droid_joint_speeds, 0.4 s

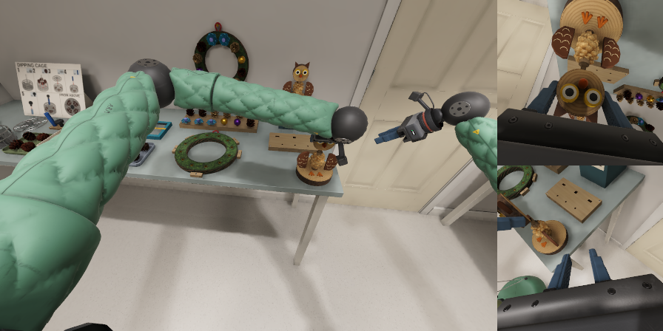R joints 37 53 -19 108 -97 80 -23, 789 -367 187, 38 55 -74, 82 -57 0, 32. L joints 94 13 -98 109 -134 88 -80, 754 -171 183, 71 0 -71, 0 100 -1, 74. Torso joints 641. Base. Camera 146 7 586, 73 11 -67, 15 -99 -1

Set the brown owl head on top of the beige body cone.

[0.00, 0.00, 0.00, 0.00, 0.00, 0.00, 0.00, 0.71, 0.00, 0.00, -0.01, -0.02, 0.00, -0.02, -0.02, 0.47, 0.000, 0.000, 0.000, 0.000]
